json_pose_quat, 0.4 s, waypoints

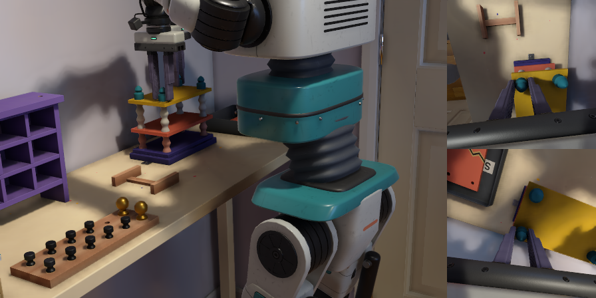R 603 -179 186, 0 0 -100, -36 93 0, 26. L 490 -13 186, 0 0 -100, 97 23 0, 30. Base. Camera -673 1049 510, 64 -71 -29, -75 -66 -4
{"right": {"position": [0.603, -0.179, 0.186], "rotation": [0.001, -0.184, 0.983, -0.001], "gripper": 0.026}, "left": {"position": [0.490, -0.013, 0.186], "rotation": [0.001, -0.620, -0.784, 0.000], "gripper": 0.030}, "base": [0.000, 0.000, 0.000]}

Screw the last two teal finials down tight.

{"right": {"position": [0.603, -0.179, 0.187], "rotation": [0.001, -0.126, 0.992, -0.001], "gripper": 0.000}, "left": {"position": [0.490, -0.013, 0.187], "rotation": [0.001, -0.666, -0.746, 0.000], "gripper": 0.000}, "base": [0.000, 0.000, -0.001]}
